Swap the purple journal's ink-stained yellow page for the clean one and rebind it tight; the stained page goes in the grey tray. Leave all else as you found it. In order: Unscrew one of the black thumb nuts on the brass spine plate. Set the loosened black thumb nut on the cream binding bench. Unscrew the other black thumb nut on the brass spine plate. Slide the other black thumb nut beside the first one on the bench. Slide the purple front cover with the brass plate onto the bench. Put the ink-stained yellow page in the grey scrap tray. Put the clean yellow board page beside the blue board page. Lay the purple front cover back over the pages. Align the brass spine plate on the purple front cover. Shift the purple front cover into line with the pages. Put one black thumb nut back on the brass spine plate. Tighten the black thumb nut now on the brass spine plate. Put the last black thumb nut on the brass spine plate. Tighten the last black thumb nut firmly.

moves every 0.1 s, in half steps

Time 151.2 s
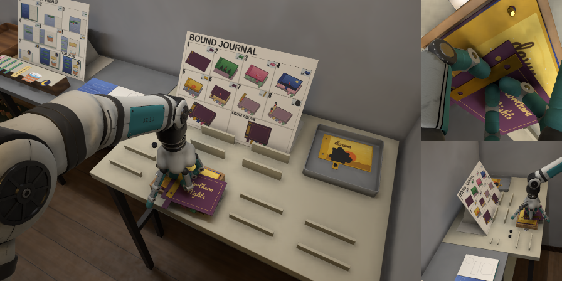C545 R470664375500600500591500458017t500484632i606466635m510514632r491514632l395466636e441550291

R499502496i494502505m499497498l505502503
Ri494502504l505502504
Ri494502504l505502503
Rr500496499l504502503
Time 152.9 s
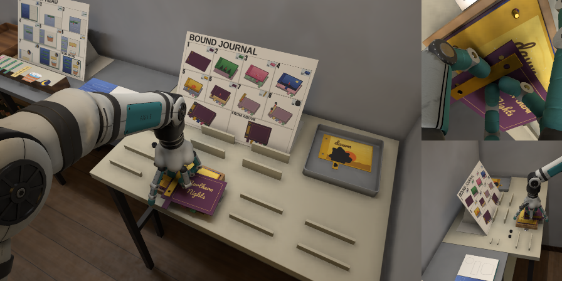C545 R468663375500600500592500460017t500483633i595469643m509513632r491513633l406469643e440549291

R487506498500496500500
R491506498
R496504499
R498502498
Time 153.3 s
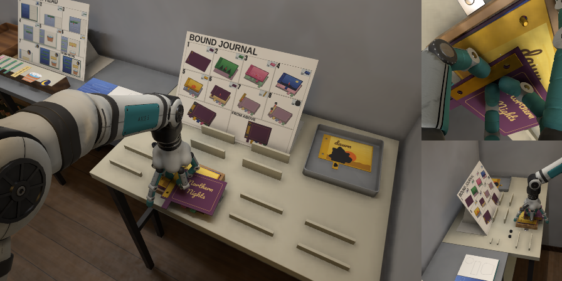C545 R467664375500600500592500461017t500483633i595469643m509514632r491513633l406469643e440550291

Rm501497499r499496498
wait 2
Rt500502498m500499499r499498499
Rt500500501m499500500r501500500
Rt500499500m500501500r500501500
Rm501501500r499501500
Rt500498500r499501500
Rt500498500m502502500r498502500
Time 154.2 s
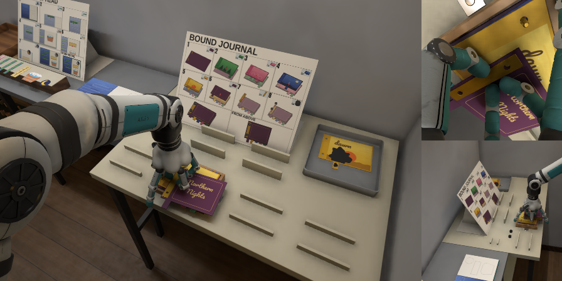C545 R467664375500600500592500461019t500482632i595469643m510515632r491514632l406469643e440550291

Rt500495500m503504500r496505500
Rt500494500
Rt500497500r498502500
hold
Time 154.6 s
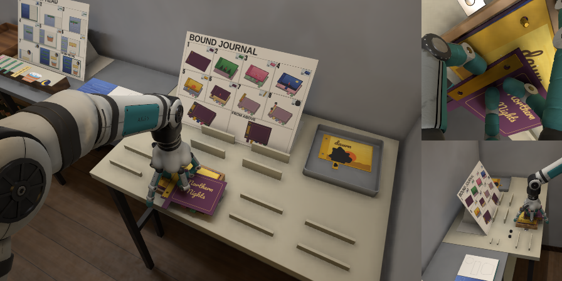C545 R467664375500600500592500461028t500477632i595469643m512518632r488518632l406469643e440550291

R502492498
R500480498
R498464500i507498496l493498496
R497446507i512496492l488496492
